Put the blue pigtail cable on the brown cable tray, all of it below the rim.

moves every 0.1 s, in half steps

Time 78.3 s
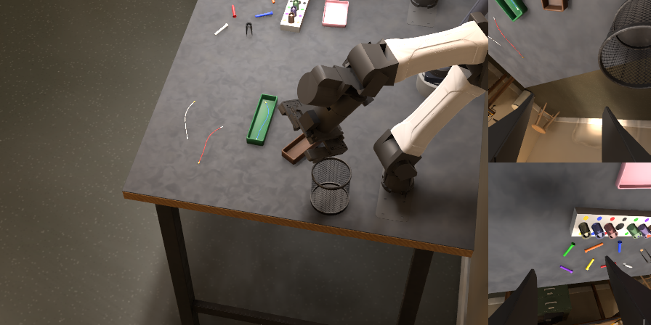C552 R535831683458589483514488402075 L520819506442582494543524413075

L500500500500500500491
L492494500498492500500
L480486503496480502488
L473488519494464498500
L468494545492450492491
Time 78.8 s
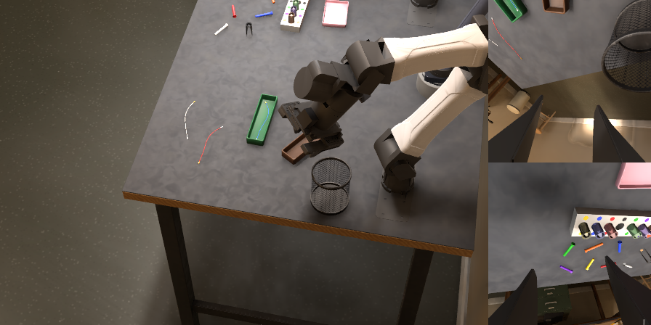C552 R535831683458589483514488402075 L519820509445583492546522414048

L464500567490438488500
L459508581488430486491
L455520589489422482500
L449530594489416482491
L443542602489416484500
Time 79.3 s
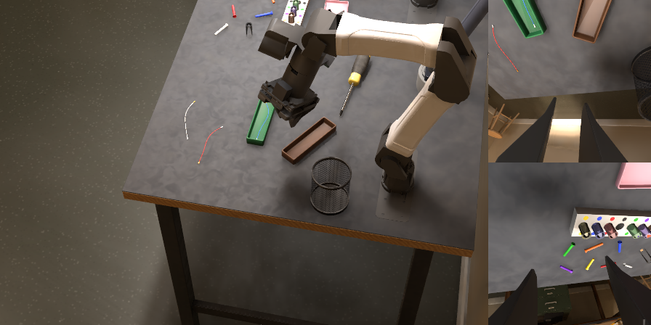C552 R535831683458589483514488402075 L510824530461589475569511429030

L440554608490420486491
L448566612492426488500
L456574613496434488492
L463576601500446492500
L465570583502460498500
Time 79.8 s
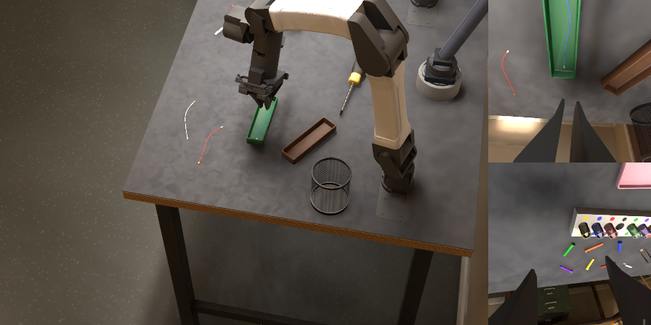C552 R535831683458589483514488402075 L500836550479590463588502453013

L478568555502472498500
L497566530500482496500
L505556516500490496500
L508546510500494496500
L510540506
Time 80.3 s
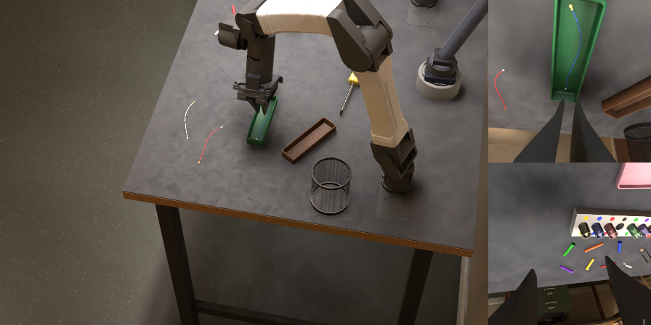C552 R535831683458589483514488402075 L498845555485590459593499463013

hold
hold
hold
L502522512
L493514516504504506500
L483512521506510514500
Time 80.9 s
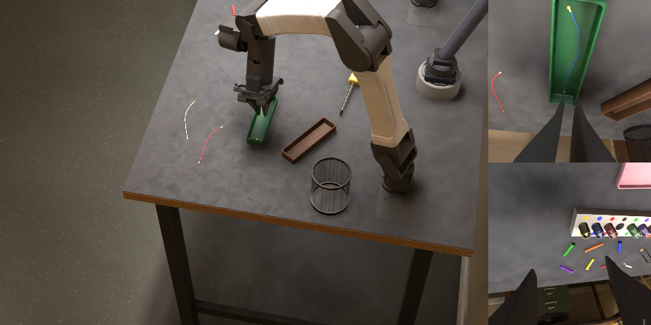C552 R535831683458589483514488402075 L498846555485590459593499463013

L485538522504512514500
L491564518502512510500
L494568510498510506500
L496562504
L496554504
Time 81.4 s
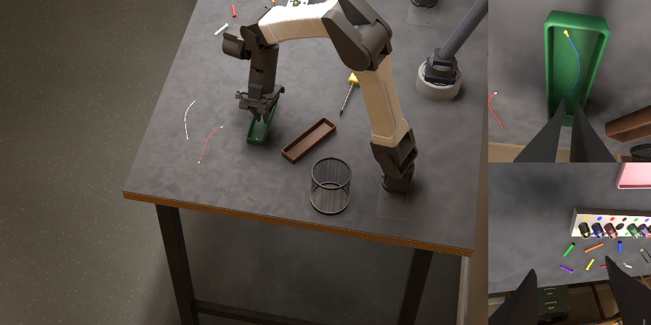C552 R535831683458589483514488402075 L498854556481590461592502460013

L500548502496506502500
L502542500496504500500
L502538498494504498500
L504534498494504498497
hold
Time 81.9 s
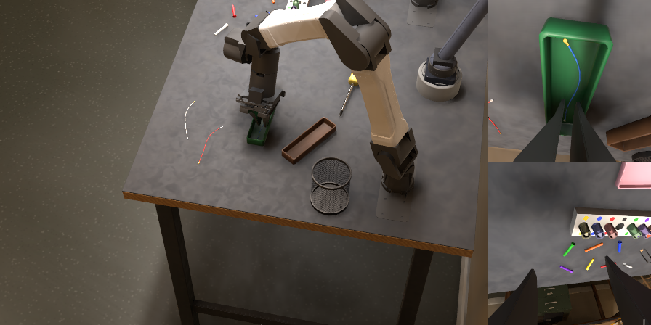C552 R535831683458589483514488402075 L498857556480590461592503460009

hold
hold
L504534498
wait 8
L504534498496504498497
hold
hold
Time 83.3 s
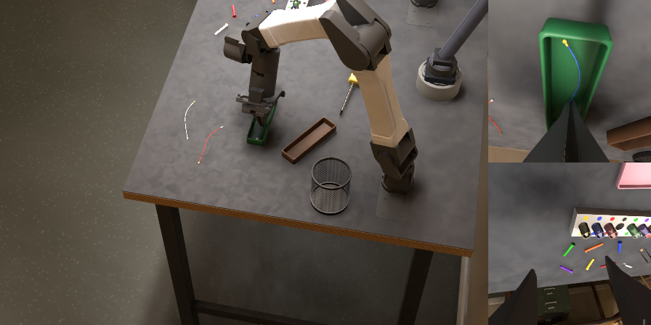C552 R535831683458589483514488402075 L498857556480590461592503460003

hold
hold
hold
L504532496496504496497
hold
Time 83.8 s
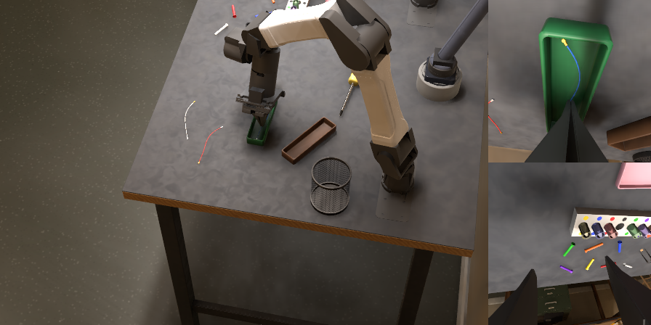C552 R535831683458589483514488402075 L498857556480590461591503460000

L504532494
hold
hold
hold
hold
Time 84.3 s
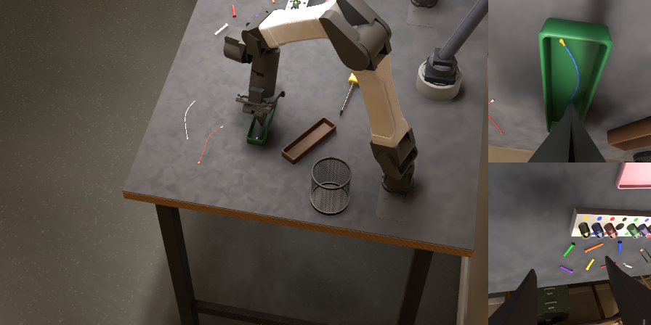C552 R535831683458589483514488402075 L498857556480590461591503459000

L500496498498502500500
L496462500500502502500
L496440500
L496424498
L494420500502502504500
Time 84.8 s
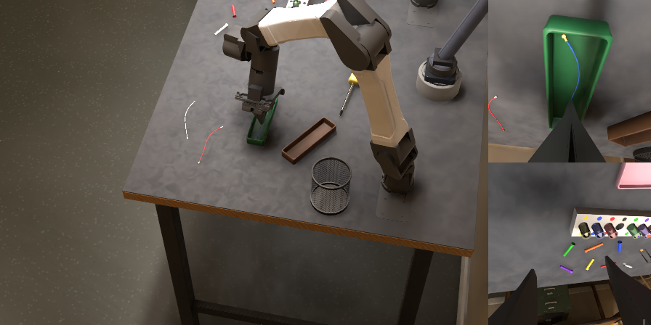C552 R535831683458589483514488402075 L498854556480590460591503459000

L500428496
hold
L506460492
hold
hold
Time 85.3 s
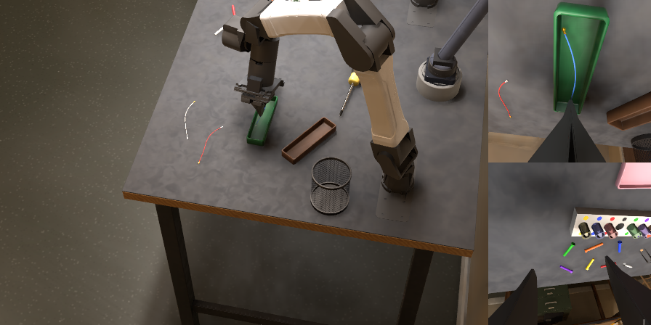C552 R535831683458589483514488402075 L498848556480590460591503460000

hold
hold
hold
hold
hold
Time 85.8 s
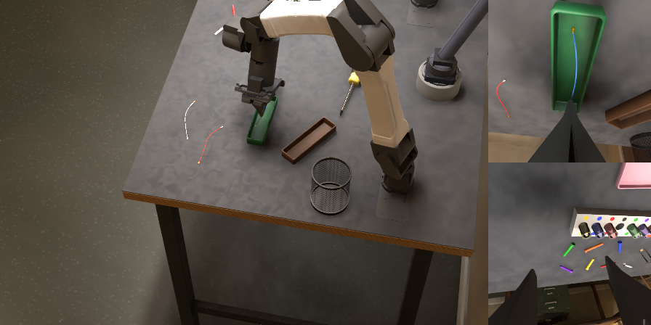C552 R535831683458589483514488402075 L498848555480589460591502460000

hold
hold
hold
hold
hold
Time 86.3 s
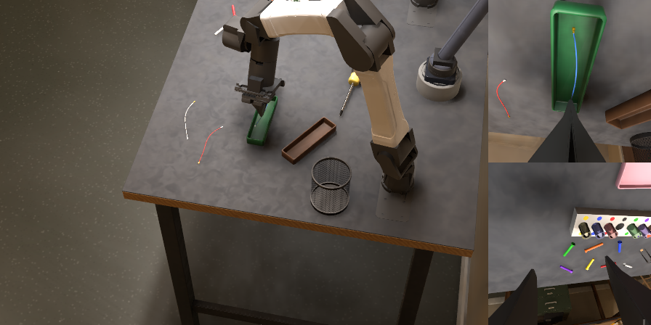C552 R535831683458589483514488402075 L498848555480589460591502460000

hold
hold
hold
hold
hold
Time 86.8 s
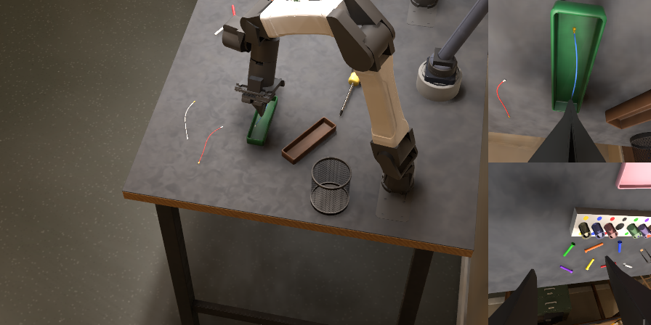C552 R535831683458589483514488402075 L498848555480589460591502460000

hold
hold
hold
hold
hold
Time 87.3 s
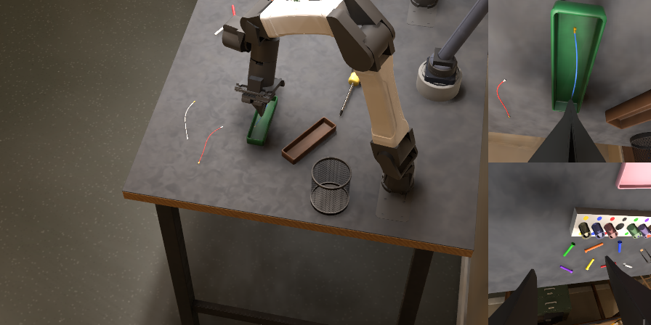C552 R535831683458589483514488402075 L498848555480589460591502460000

hold
hold
hold
hold
hold
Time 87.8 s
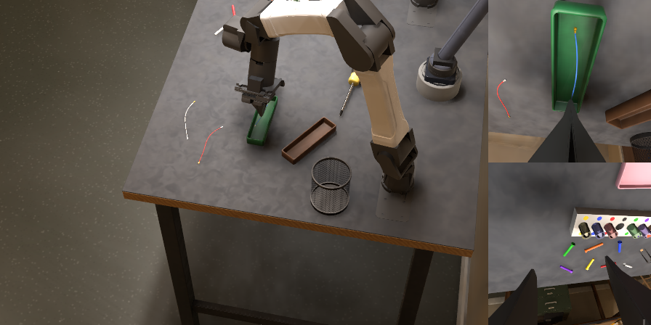C552 R535831683458589483514488402075 L498848555480589460591502460000

L496462500506510502500
L496452500508518502500
L510440496512538502500
L526432489516554503500
L551442476518564503500
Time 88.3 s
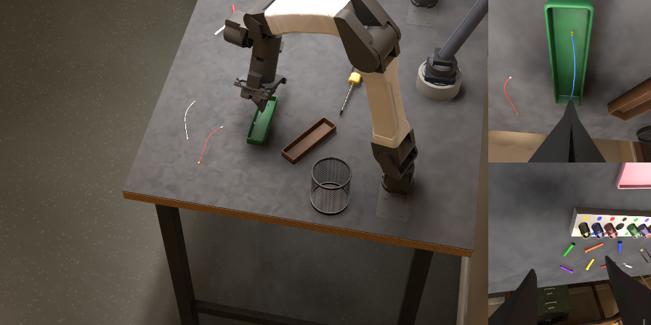C552 R535831683458589483514488402075 L499843555475590465587504450000

L575466461516566501500
L592494451512564498500
L596512449510560500500
L586520453510550500500
L569522462510538502500
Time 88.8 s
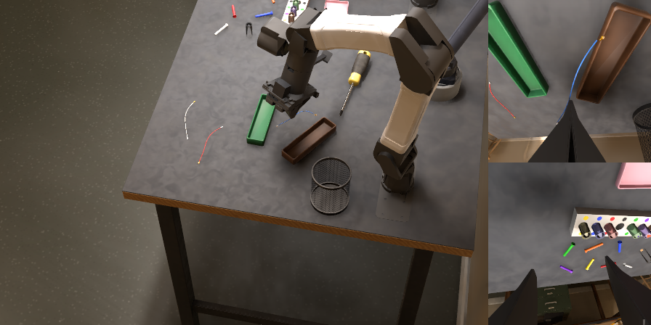C552 R535831683458589483514488402075 L514840546468592478568506427000

L547520474508526502500
L529520485
L514514494
hold
hold
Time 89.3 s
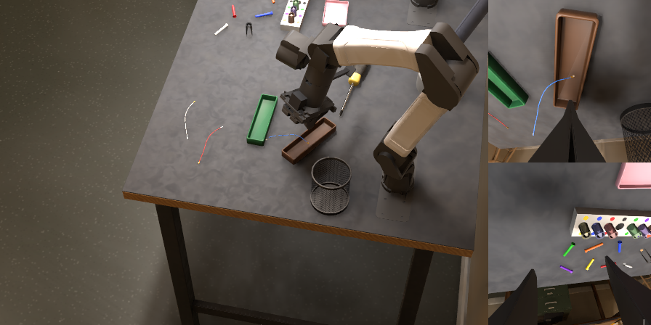C552 R535831683458589483514488402075 L524843540466592483558507419000

hold
hold
hold
L498502504
hold
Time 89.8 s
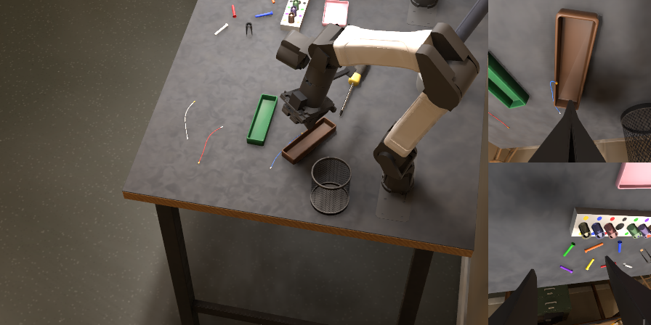C552 R535831683458589483514488402075 L523843540465592484558507419000

hold
hold
hold
hold
hold
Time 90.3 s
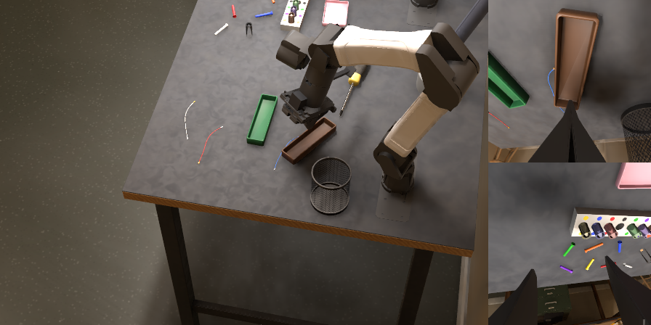C552 R535831683458589483514488402075 L523843541465592484558508419000

hold
hold
hold
hold
hold
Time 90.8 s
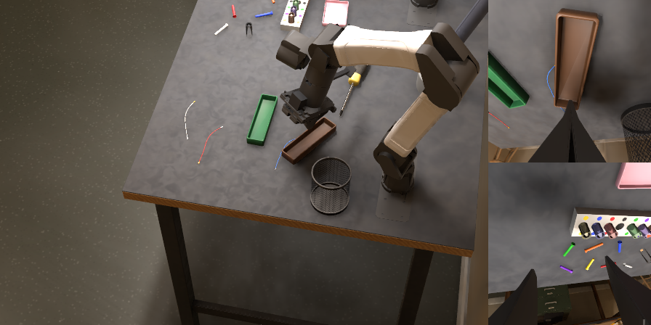C552 R535831683458589483514488402075 L523843540465592484558508419000

hold
hold
hold
hold
hold
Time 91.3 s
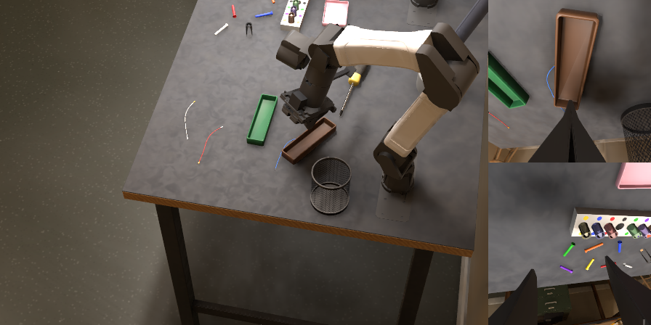C552 R535831683458589483514488402075 L523843540465592484558508419000

L478494505502490508510
L460488505500480512500
L448490498492466512500
L436496492486456510500
L428504488482450507500
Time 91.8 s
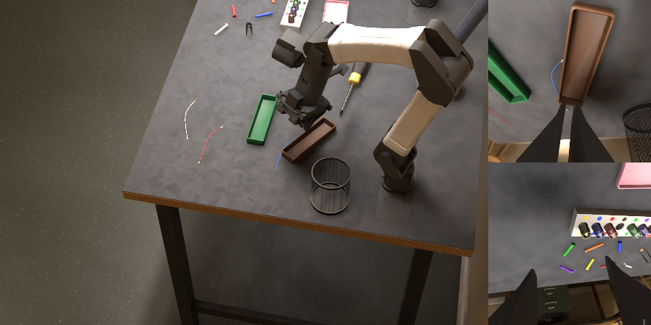C552 R535831683458589483514488402075 L519843541465591479564507424010

L429514484482448505500
L428520488486452506500
L432526494492460508500
L456532491494470504500
L483538483494478500500
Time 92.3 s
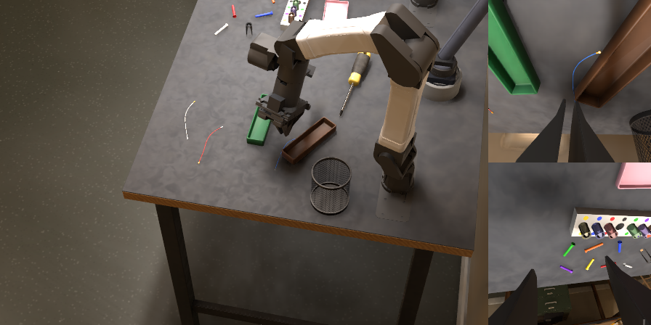C552 R535831683458589483514488402075 L509848540472589465580501440010

L490530486
L492522490496490502500
hold
L494516490
hold
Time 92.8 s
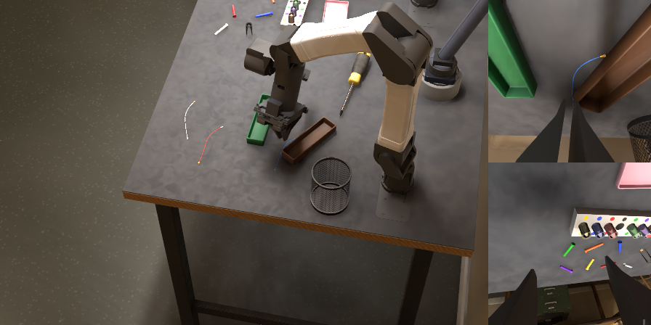C552 R535831683458589483514488402075 L509850539474589463582500443010

L490520488498494504500
L486526488
L486532486498496502500
L488536488496500500500
L490540492
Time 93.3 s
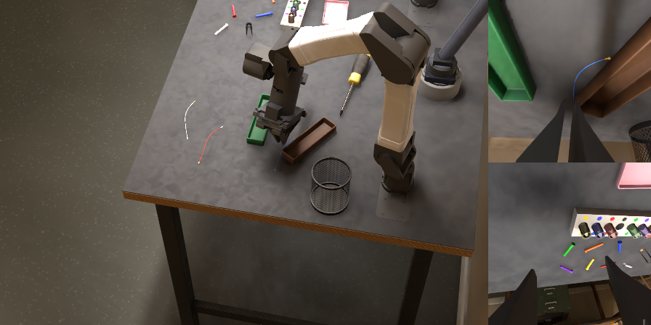C552 R535831683458589483514488402075 L508853538474589462583501445010

L494542492
L498544492
L500544490
L500540490496502500500
L502536490496502498500
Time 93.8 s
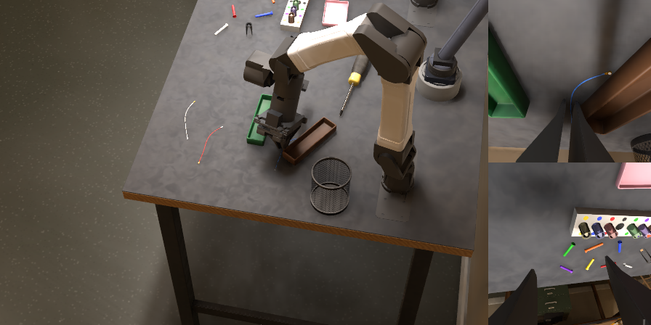C552 R535831683458589483514488402075 L509857538475589462583500444010

L500530490496502498497
hold
L506530486494500496500
hold
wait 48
L506528486494500496497
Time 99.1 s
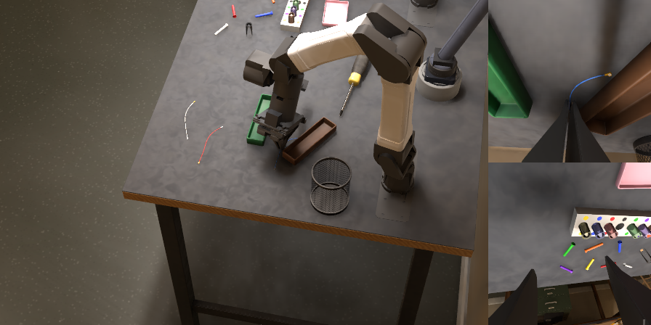C552 R535831683458589483514488402075 L508858538474589463583501444004

L506526486
L506526486
hold
hold
L500496492494504500500
